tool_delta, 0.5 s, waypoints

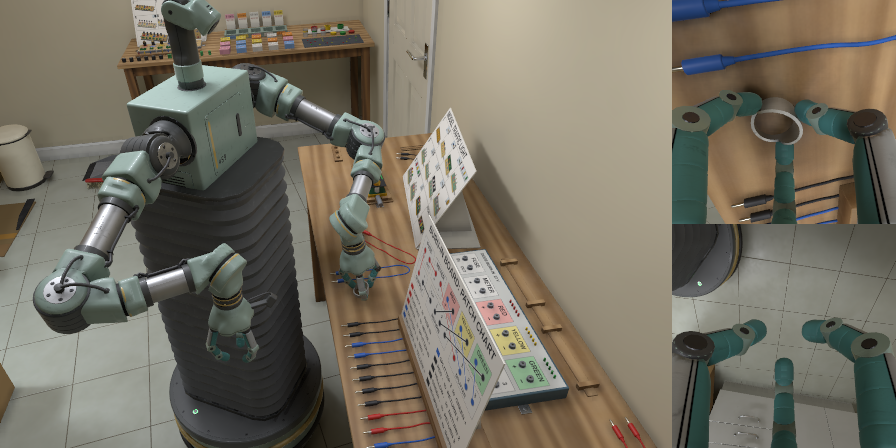R -254 909 800, -2 100 -1, -9 -1 -100, 35, tips 0 -25 147, 22 13 147, -22 13 147. L 33 995 1087, 14 99 9, 84 -17 51, 36, tips 0 19 146, 26 -14 146, -26 -14 146. Base. Camera 1016, -2 58 81, 100 4 0

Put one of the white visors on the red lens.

R500500500500500500499i500500500m500500500 L659618471502505459485t500496498i492504497m508504497 B500500500
